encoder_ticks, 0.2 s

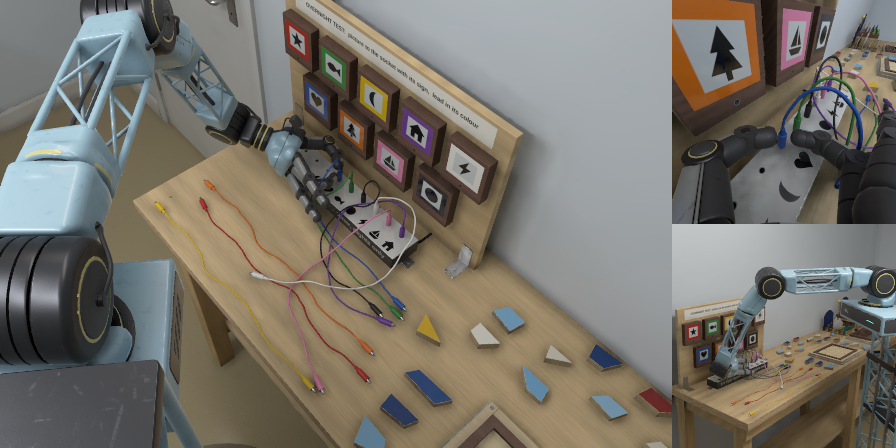R joints 5 86 -10 73 -63 69 -115, 657 -390 71, -35 -88 -33, -93 37 1, 15, tips 0 -20 158, 30 120 161, 0 18 160, -30 121 160. Torso joints 822. Base. Camera -302 -284 1156, 60 -6 -80, -10 -99 0
2106,3032,1930,2875,1328,2833,737,15,0,-20,158,30,120,161,0,18,160,-30,121,160,822,0,0,2048

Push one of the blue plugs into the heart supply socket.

2106,3042,1928,2856,1340,2855,738,18,0,-21,158,30,125,157,0,19,161,-30,125,157,822,0,0,2048
